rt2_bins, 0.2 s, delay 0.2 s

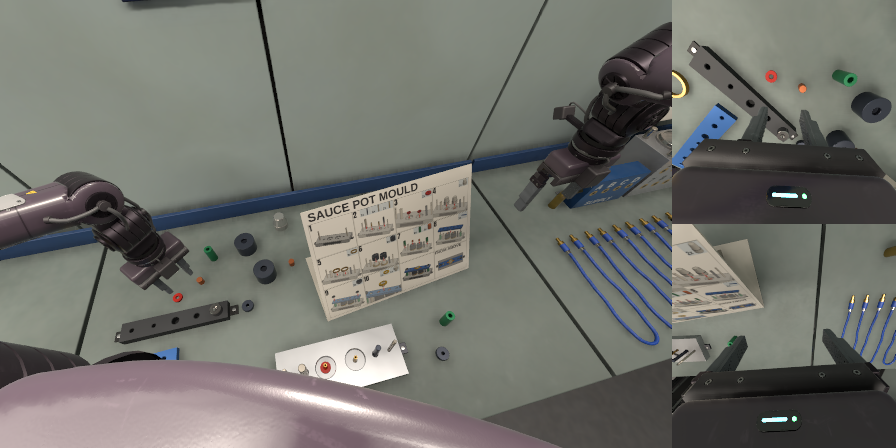R 598 -330 1134, 0 0 -100, 48 -88 0, 110. L 320 440 968, 0 0 -100, 93 -38 0, 46. Base. Camera 126 16 1579, 57 13 -81, 21 -98 0

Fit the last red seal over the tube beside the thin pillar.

0 128 128 128 128 128 128 0 124 138 110 128 128 128 148 128 128 128
